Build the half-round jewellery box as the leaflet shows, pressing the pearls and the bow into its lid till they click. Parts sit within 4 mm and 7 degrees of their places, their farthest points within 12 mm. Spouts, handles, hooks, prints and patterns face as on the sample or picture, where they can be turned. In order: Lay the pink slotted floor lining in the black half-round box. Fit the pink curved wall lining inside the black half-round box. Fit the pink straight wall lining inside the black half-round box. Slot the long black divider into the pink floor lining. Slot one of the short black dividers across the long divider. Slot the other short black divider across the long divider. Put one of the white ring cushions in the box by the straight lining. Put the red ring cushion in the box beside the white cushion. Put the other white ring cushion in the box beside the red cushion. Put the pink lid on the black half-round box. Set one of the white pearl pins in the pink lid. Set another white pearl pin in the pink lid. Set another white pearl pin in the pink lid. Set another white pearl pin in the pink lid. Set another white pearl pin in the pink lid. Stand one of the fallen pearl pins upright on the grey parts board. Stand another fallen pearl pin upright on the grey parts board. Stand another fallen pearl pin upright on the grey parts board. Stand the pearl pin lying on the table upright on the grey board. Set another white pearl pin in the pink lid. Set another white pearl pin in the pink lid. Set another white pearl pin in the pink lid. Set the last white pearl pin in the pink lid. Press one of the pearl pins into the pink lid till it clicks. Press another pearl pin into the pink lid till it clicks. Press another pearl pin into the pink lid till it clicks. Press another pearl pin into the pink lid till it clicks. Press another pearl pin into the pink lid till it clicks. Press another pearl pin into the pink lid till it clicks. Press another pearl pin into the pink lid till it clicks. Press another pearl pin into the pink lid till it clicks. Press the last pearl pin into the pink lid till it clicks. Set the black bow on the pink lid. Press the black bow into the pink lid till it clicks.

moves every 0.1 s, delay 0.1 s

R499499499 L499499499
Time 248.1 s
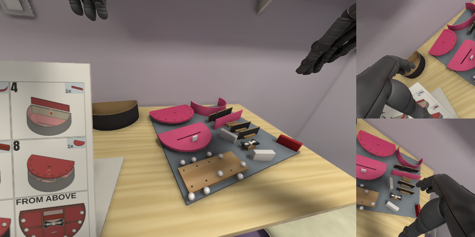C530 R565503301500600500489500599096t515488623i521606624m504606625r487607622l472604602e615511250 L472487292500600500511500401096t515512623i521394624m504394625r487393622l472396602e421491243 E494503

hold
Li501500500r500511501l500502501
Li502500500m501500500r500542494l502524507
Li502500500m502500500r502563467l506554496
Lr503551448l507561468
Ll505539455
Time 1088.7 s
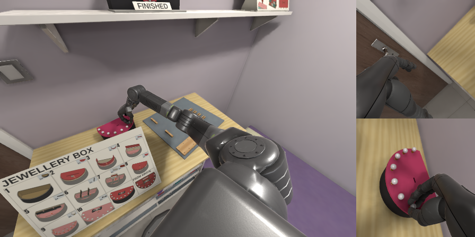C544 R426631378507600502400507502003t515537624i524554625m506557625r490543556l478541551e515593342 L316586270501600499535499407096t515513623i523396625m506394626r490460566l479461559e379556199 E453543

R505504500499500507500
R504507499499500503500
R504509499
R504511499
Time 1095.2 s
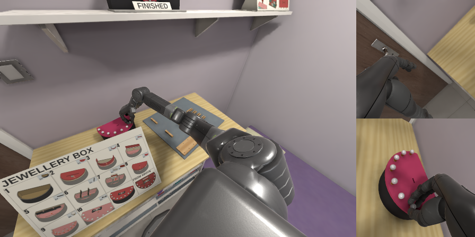C544 R427632378499600501400499502006t515535624i524554625m505557625r490543557l478541552e518596341 L316586270501600499536499407096t515513623i523396625m506394626r490460566l479461559e379556199 E453543

Rt500498500i500503500m500502500
Rt500497500i500503500m500503500
Rt500497500i500504500m500504500
Rt500498500i500504500m500502500r500499502l500499501
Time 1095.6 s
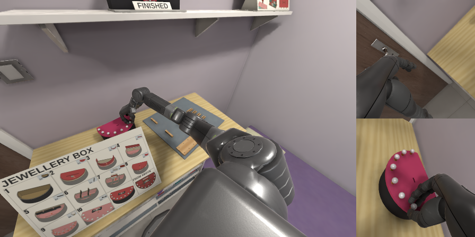C544 R427632378499600501400499502011t515533624i523557625m505560625r490543556l478542551e518596341 L316586270501600499535499407096t515513623i523396625m506394626r490460566l479461559e379556198 E453543

Ri500504500m501502500r500497503l501498503
Rr500498506l501498506
Rr500499504l501499504
Rr500500503
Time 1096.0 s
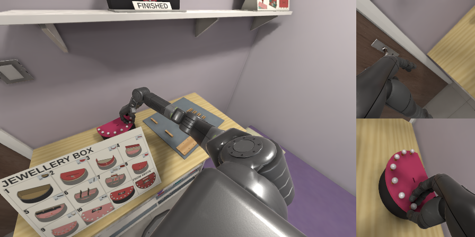C544 R427632378499600501400499502016t515531624i524562625m506562625r490540559l478540554e518596341 L316586270501600499535499407096t515513623i523396625m506394626r490460566l479461559e379556198 E453543

Rr500500502l500500502
Rr500500502
R501497499r500500502
R501496499r500500502l500500502
R501493500r500500502
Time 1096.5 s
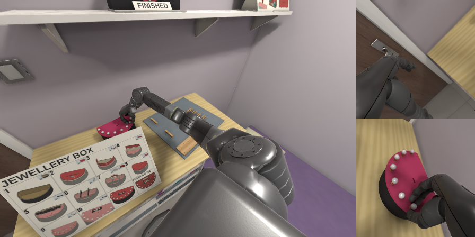C544 R427632378499600501400499502017t515531624i524562625m506563625r490540564l478540558e518596341 L316586270501600499535499407096t515513623i523396625m506394626r490460566l479461559e379556198 E453543

R501490500
R501486500r500500501l501499501
R501484499
R509483499
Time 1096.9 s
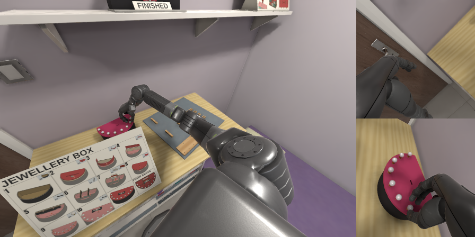C544 R427628378499600501400499502017t515531624i524562625m506563625r490540566l479539560e518594342 L316586270501600499535499407096t515513623i523396625m506394626r490460566l479461559e379556198 E453543

R522483497500501500500
R537487495500503500500
R550492494500503500500
R557495493500504500500
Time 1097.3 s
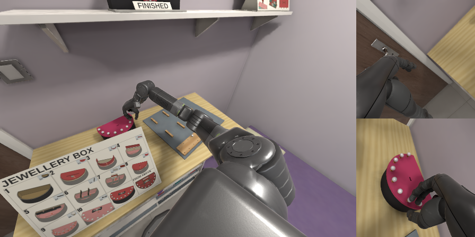C544 R437622377498600501400498505017t515531624i524562625m506563625r490540566l479539560e526595343 L317586270501600499535499407096t515513623i523396625m506394626r490460566l479461559e380556198 E453543

R558497493499504500500
R558499493499504499500
R557501493499503499500
R558503493499503499500
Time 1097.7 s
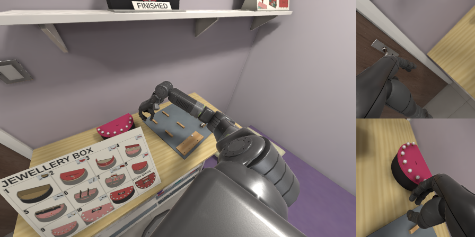C544 R460621374499600501401499510017t515531624i524562625m506563625r490540566l479539560e549595342 L316586270501600499535499407096t515513623i523396625m506394626r490460566l479461559e379556198 E453543

R558506493499504500500
R555508493500504499500
R549509493500503499500e550470486
R545510494499503499500e544465487
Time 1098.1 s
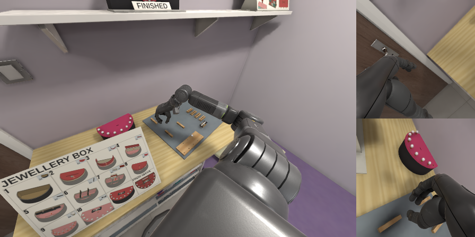C544 R483624372499600501401499515017t515531624i524562625m506563625r490540566l479539560e573589337 L316586270501600499535499407096t515513623i523396625m506394626r490460566l479461559e379556199 E453543

R541512494e535481481
R540513494500502500500e527506472
R544516493500503500500e523522464
R549518493500504499500e523523459
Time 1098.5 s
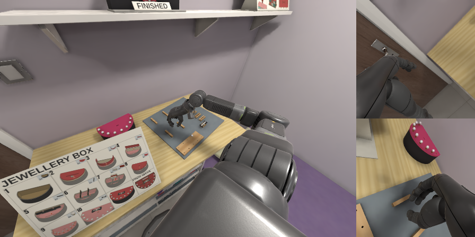C544 R500629370499600501402499519017t515531624i524562625m506563625r490540566l479539560e589582329 L316586270501600499535499406096t515513623i523396625m506394626r490460566l479461559e379556199 E453543

R553519493500504499500
R552521493499503499500
R543523494499502499500
R525526496
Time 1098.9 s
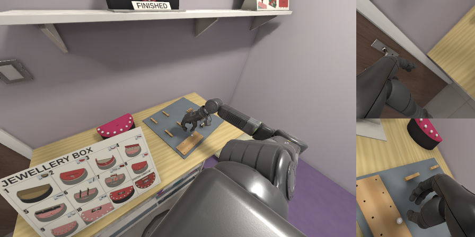C544 R520637368499600500403499523017t515531624i524562625m506563625r490540566l479539560e597590312 L316585270501600499535499407096t515513623i523396625m506394626r490460566l479461559e379556199 E453543

R510525499500501499500
R502520500
R500512500
R500505499
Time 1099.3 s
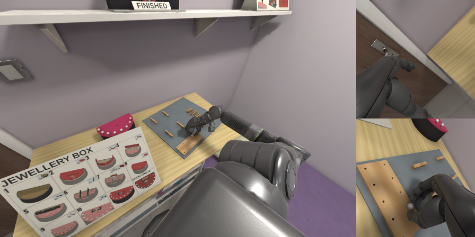C544 R525646367500600500403500524017t515531624i524562625m506563625r490540566l479539560e599594306 L316586270501600499535499407096t515513623i523396625m506394626r490460566l479461559e379556199 E453543

hold
hold
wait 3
R498499500
hold
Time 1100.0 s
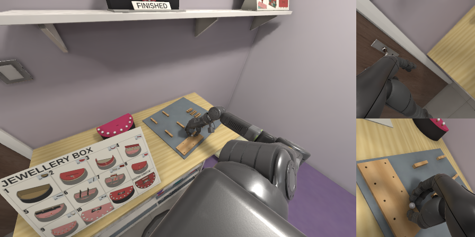C544 R525647367500600500403500525017t515531624i524562625m506563625r490540566l479539560e598594306 L316586270501600499535499407096t515513623i523396625m506394626r490460566l479461559e379556199 E453543

hold
R500500499
hold
hold
hold
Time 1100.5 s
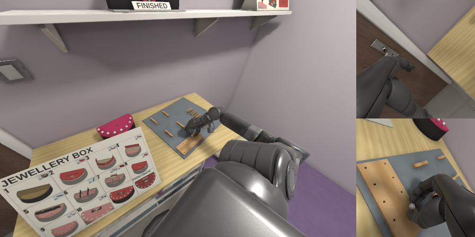C544 R524647367500600500403500525017t515531624i524562625m506563625r490540566l479539560e598594306 L316586270501600499535499407096t515513623i523396625m506394626r490460566l479461559e379556199 E453543

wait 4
Rt500505500i500496500m500496500
R500499499i500495500
Rt500505500i500495500m500495500
Rt500505500i500495500m500495500
Rt500500499i500495500m500495500
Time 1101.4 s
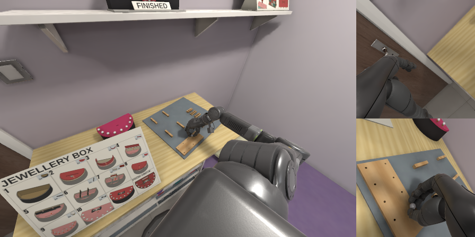C544 R524647367500600500403500525009t515535625i524558626m506559625r490540566l479539560e598594306 L316586270501600499535499407096t515513623i523396625m506394626r490460566l479461559e379556199 E453543

R500499499t500503499i500499499m500499499
Rt501507498i499498499m500499499r500500498l500500498
Rt501508498i499499499r500500497l500500497
Ri499497499m500498499
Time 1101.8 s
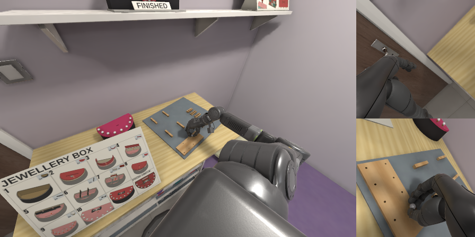C544 R524647367500600500403500525007t515536624i524557626m506558625r490540565l479539559e598594306 L316586270501600499535499407096t515513623i523396625m506394626r490460566l479461559e379556199 E453543

Rr500500497l501500497
Rm500497499r500500497
Rl500501498
hold
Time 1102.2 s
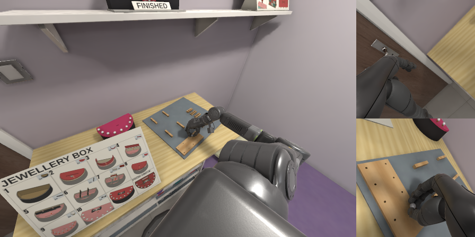C544 R524647367500600500403500525006t515536624i524557626m506558625r490540561l479539555e598594306 L316586270501600499535499407096t515513623i523396625m506394626r490460566l479461559e379556199 E453543

Rr500501498l500501499
hold
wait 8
R500494500
R499489500
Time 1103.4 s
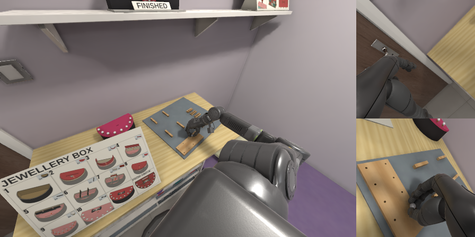C544 R524647367500600500403500525006t515536624i524557626m506558625r490541559l479540554e598594306 L316586270501600499535499407096t515513623i523396625m506394626r490460566l479461559e379556199 E453543

R494482501
R487479503
R473478507
R460479510
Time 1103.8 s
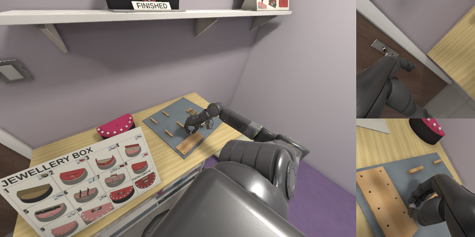C544 R521640368500600500403500525006t515536624i524557626m506558625r490541559l479540554e598592308 L316586270501600499535499407096t515513623i523396625m506394626r490460566l479461559e379556199 E453543

R451479513501501501500
R449479514
R449479514
R452480514
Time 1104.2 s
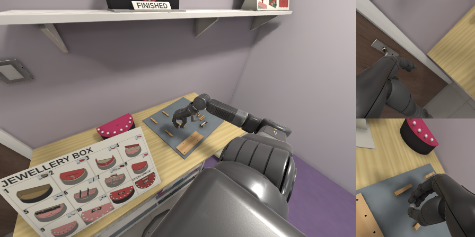C544 R499631374500600501403500525006t515536624i524557626m506558625r490541559l479540554e587586328 L316586270501600499536499407096t515513623i523396625m506394626r490460566l479461559e379556199 E453543

R451482513501501502500t499505499m500496498r499501499l500500499
R448483513
R447485513
R447487514501500501500
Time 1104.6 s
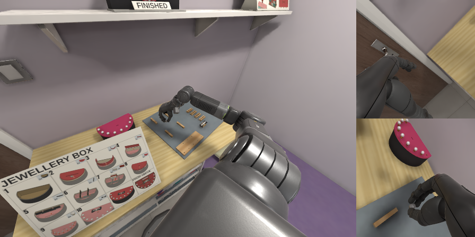C544 R481626379499600501403499526007t515535625i524557625m507557625r490541559l478540553e575588336 L316586270501600499536499407096t515513623i523396625m506394626r490460566l479461559e379556199 E453543

R446489514
R445491514501501501500
R446494514502501502500
R447497513
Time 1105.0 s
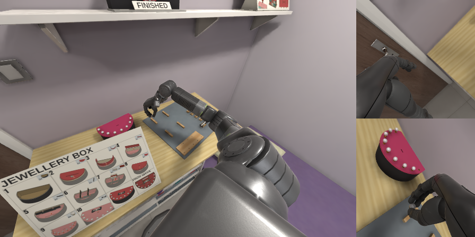C544 R459622385498600501404498527007t515535625i524557625m507557625r490542558l478540553e551594342 L316586270501600499536499407096t515513623i523396625m506394626r490460566l479461559e379556199 E453543

R447499514
R446500515t501506498i500498499m499497499
R447501515501501501500
R450502513501501502500
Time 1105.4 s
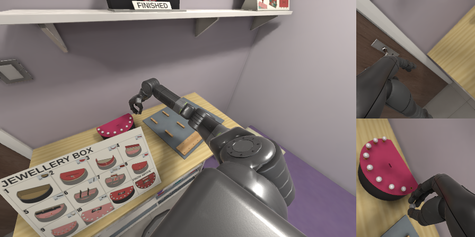C544 R436622390497600502404497527006t515536625i524557625m506557625r490542558l478540553e528593344 L316586270501600499536499407096t515513623i523396625m506394626r490460566l479461559e379556198 E453543

R460508510
R473514508
R487516504
R497513502
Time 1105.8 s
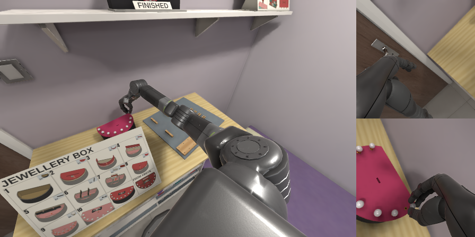C544 R421626394496600503404496527006t515536624i524557625m506558625r490542558l478540553e510588342 L317586270501600499536499407096t515513623i523396625m506394626r490460566l479461559e380556198 E453543

R501508500
R502504500
hold
hold
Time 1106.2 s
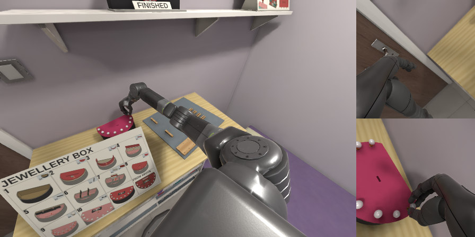C544 R421630395496600503404495527006t515536624i524557625m506558625r490542558l478540553e508589341 L317586270501600499536499407096t515513623i523396625m506394626r490460566l479461559e379556198 E453543

hold
hold
R502499500
R503499500
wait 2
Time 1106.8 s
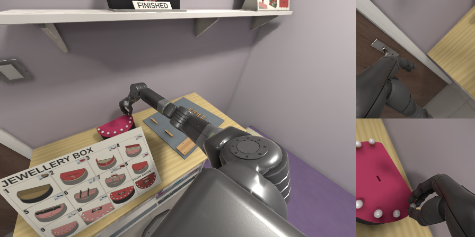C544 R421630395496600503404495528006t515536624i524557625m506558625r490542558l478540553e508589341 L317586270501600499535499407096t515513623i523396625m506394626r490460566l479461559e380556198 E453543

hold
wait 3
Rt499505499m500496498
hold
hold
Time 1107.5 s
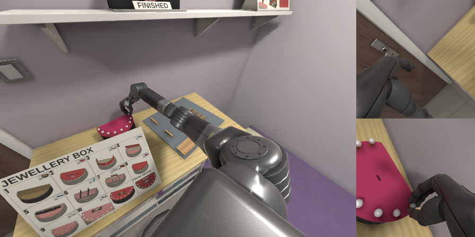C544 R421630395496600503404495528006t515536625i524557625m506557625r490542558l478540553e508589341 L317586270501600499535499407096t515513623i523396625m506394626r490460566l479461559e379556198 E453543

hold
hold
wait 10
R501501499500500497500t500510497i499496499m500495498
R501502499499500494500t500515494i498493498m500493496l500501499
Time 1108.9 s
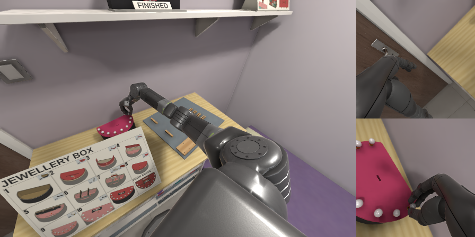C544 R421630395496600503404495528006t515536625i524557625m506557625r490542558l478540553e508589341 L317586270501600499535499407096t515513623i523396625m506394626r490460566l479461559e379556198 E453543

R501503499499500495500t500515494m500492496r500501498
R501504499t500515495l500501498
R502505499r500501498
R503506499
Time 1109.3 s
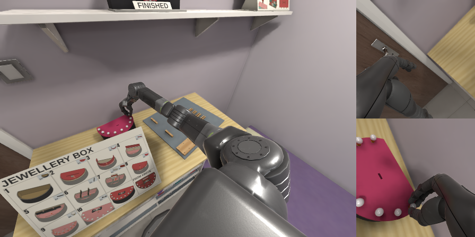C544 R421631395501600502404501528005t515537624i523556625m506557625r490542557l478541552e505587341 L317586270501600499536499407096t515513623i523396625m506394626r490460566l479461559e380556198 E453543

R504508498
R504509498
hold
hold
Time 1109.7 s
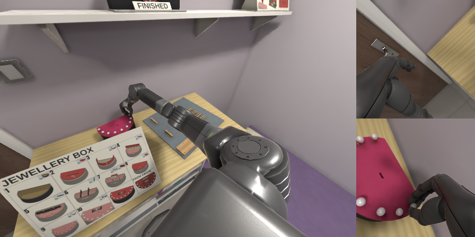C544 R421632395501600503404500528004t515537624i523556625m506557624r490543556l478542551e506588341 L316586270501600499535499407096t515513623i523396625m506394626r490460566l479461559e379556199 E453543

R503505500
R502503500
R502501500
R501499500
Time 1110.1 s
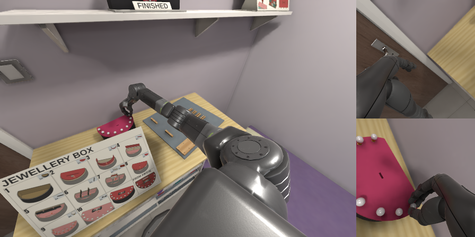C544 R421632395501600502404501528004t515537624i523556625m506557624r490543556l478542551e505588341 L316586270501600499535499407096t515513623i523396625m506394626r490460566l479461559e379556199 E453543

hold
hold
hold
hold
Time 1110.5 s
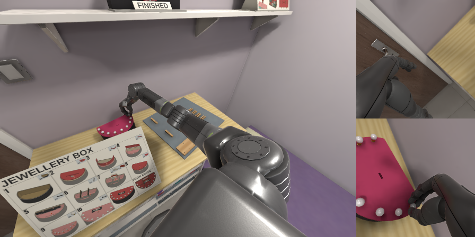C544 R421632395502600502404501528005t515537624i523556625m506557624r490543556l478542551e505587341 L317586270501600499535499407096t515513623i523396625m506394626r490460566l479461559e379556198 E453543

hold
hold
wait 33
Rt501515494m499493497
hold
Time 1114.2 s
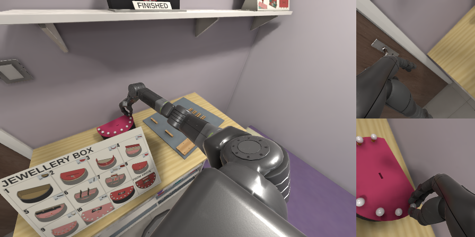C544 R421632395502600502404501528005t515537624i523556625m506557624r490543556l478542551e505587341 L317586270501600499535499407096t515513623i523396625m506394626r490460566l479461559e379556198 E453543

hold
hold
hold
hold
hold
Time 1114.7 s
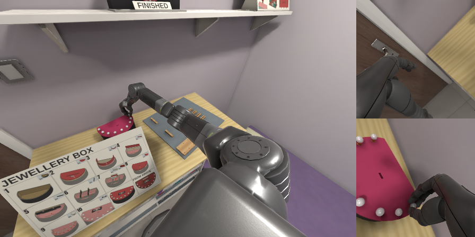C544 R421632395502600502404501528004t515538624i523556625m505557624r490543556l478542551e505587341 L317586270501600499535499407096t515513623i523396625m506394626r490460566l479461559e380556198 E453543

Rt501512496i499494498m501495498
Rt500510497i499495498m501496499
Rt500508497
Rt500507498i499496499m500496499
hold
Rt500507498i500497499m500497499
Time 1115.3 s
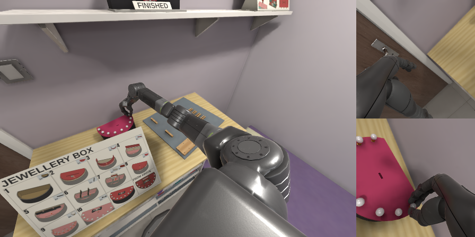C544 R421632395502600502404501528005t515537624i524556625m506558625r490543556l478542551e505587341 L317586270501600499535499407096t515513623i523396625m506394626r490460566l479461559e379556198 E453543

Rt500507498r500500501l501500501
Rt500506498
Rt500505498i499498499
Rt500502500i499499500m500499500
Rt500499500i500501500m500501500r500500499l500500499
Rt500499500i500501500
Rt500498500i500502500m500502500
R501499500t500498500i500503500m500502500
